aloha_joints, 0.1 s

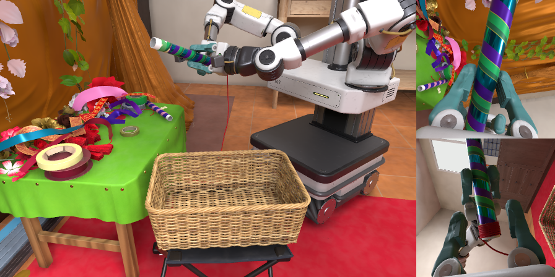R joints 57 65 69 114 96 41 78, 544 -34 646, 56 80 22, 41 -4 -91, 50. L joints 44 55 63 96 82 34 -77, 602 1 671, 52 -85 1, -38 -22 90, 23. Torso joints 190. Camera 1022 670 847, -50 -73 -46, -82 57 -1
[0.762, 0.964, 1.105, 1.671, 1.428, 0.597, -1.340, 0.31, 0.993, 1.139, 1.201, 1.983, 1.681, 0.710, 1.363, 0.69, 0.190]

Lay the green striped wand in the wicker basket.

[0.763, 0.895, 1.060, 1.676, 1.359, 0.586, -1.261, 0.14, 1.080, 1.118, 1.183, 2.020, 1.556, 0.712, 1.477, 0.69, 0.191]
